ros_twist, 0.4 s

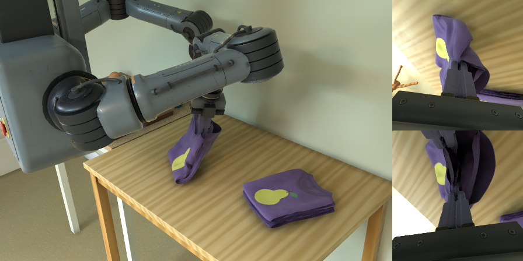R 434 -6 164, -7 25 -97, 90 -41 -17, 4. L 473 85 164, -24 -14 -96, 90 -41 -16, 4. Base. Camera -162 -980 777, 45 76 -47, 85 -53 -5

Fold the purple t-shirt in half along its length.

right_twist: {linear: {x: -0.054, y: 0.022, z: 0.081}, angular: {x: -0.07, y: -0.15, z: -0.01}}
right_gripper: {position: 0.000}
left_twist: {linear: {x: -0.052, y: 0.024, z: 0.080}, angular: {x: -0.07, y: -0.16, z: 0.00}}
left_gripper: {position: 0.000}
cmd_vel: {linear: {x: 0.000, y: 0.000}, angular: {z: 0.000}}
